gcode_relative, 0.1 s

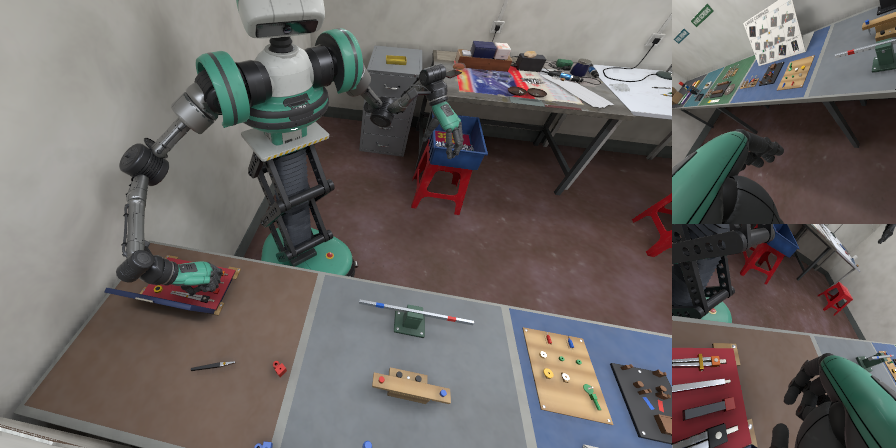R 347 -472 878, 11 2 -99, 1 100 2, 11, tips 17 28 106, 18 65 108, 7 44 74, -10 41 65, -21 39 59. L 397 358 1086, 1 0 -100, -100 0 -1, 96, tips 15 12 123, 21 -106 124, 4 -106 125, -13 -107 122, -28 -104 102. Base. Camera 911 -432 1659, -54 39 -74, 57 82 2

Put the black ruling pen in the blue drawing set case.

T1 G91 G1 X12.1 Y3.8 Z5.2 A0.0 B-0.1 C-6.8 S10.9
